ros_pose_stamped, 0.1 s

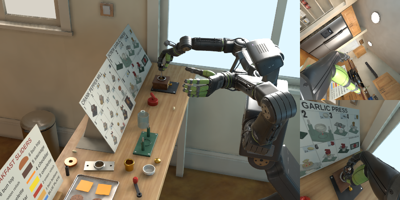R 572 -488 135, 30 23 -93, 60 -80 0, 31, tips 16 23 124, 24 69 125, 6 70 125, -10 43 56, -22 42 51. L 321 251 536, 98 12 17, 13 -99 -9, 96, tips 15 12 123, 21 -106 124, 4 -106 125, -13 -107 122, -28 -104 102. Base. Camera 147 1515 1291, 20 -80 -56, -97 -24 1
right_pose: {position: {x: 0.5719, y: -0.4878, z: 0.1346}, orientation: {x: -0.931, y: -0.309, z: -0.183, w: 0.061}}
right_gripper: {position: 0.0314}
right_thumb: {thumb_x: 0.0160, thumb_y: 0.0231, thumb_z: 0.1244}
right_index: {index_x: 0.0237, index_y: 0.0690, index_z: 0.1253}
right_middle: {middle_x: 0.0065, middle_y: 0.0699, middle_z: 0.1249}
right_ring: {ring_x: -0.0098, ring_y: 0.0433, ring_z: 0.0557}
right_little: {little_x: -0.0220, little_y: 0.0417, little_z: 0.0510}
left_pose: {position: {x: 0.3210, y: 0.2506, z: 0.5363}, orientation: {x: -0.645, y: -0.007, z: -0.760, w: 0.081}}
left_gripper: {position: 0.0960}
left_thumb: {thumb_x: 0.0150, thumb_y: 0.0120, thumb_z: 0.1231}
left_index: {index_x: 0.0211, index_y: -0.1057, index_z: 0.1242}
left_middle: {middle_x: 0.0040, middle_y: -0.1062, middle_z: 0.1253}
left_ring: {ring_x: -0.0126, ring_y: -0.1069, ring_z: 0.1215}
left_little: {little_x: -0.0281, little_y: -0.1044, little_z: 0.1022}
base: {forward: 0.0000, left: 0.0000, turn_left: 0.000}

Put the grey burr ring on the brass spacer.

right_pose: {position: {x: 0.5722, y: -0.4872, z: 0.1065}, orientation: {x: -0.931, y: -0.310, z: -0.183, w: 0.061}}
right_gripper: {position: 0.0165}
right_thumb: {thumb_x: 0.0179, thumb_y: 0.0380, thumb_z: 0.1212}
right_index: {index_x: 0.0226, index_y: 0.0617, index_z: 0.1242}
right_middle: {middle_x: 0.0063, middle_y: 0.0635, middle_z: 0.1231}
right_ring: {ring_x: -0.0099, ring_y: 0.0436, ring_z: 0.0555}
right_little: {little_x: -0.0217, little_y: 0.0417, little_z: 0.0512}
left_pose: {position: {x: 0.3211, y: 0.2511, z: 0.5361}, orientation: {x: -0.644, y: -0.008, z: -0.761, w: 0.080}}
